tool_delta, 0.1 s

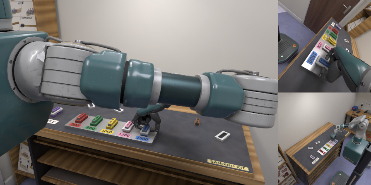R 33 425 694, 0 100 1, -95 0 31, 15, tips 17 25 106, 17 67 107, 7 44 71, -10 40 63, -21 39 57. Base. Camera 456, 0 36 93, 100 -1 0

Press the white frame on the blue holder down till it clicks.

R500499497500500500485t500508498i501492498m500500498r500500497l501500498 B500500500
